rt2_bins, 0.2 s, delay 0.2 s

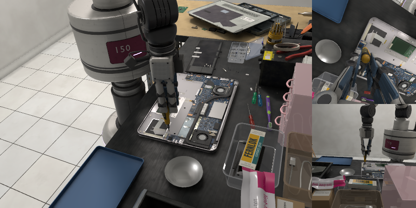R 519 17 138, 2 2 -100, -86 51 0, 20. Camera 1081 -179 616, -75 21 -63, 34 93 -10

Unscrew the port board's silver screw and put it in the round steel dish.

0 129 126 129 128 128 44 232
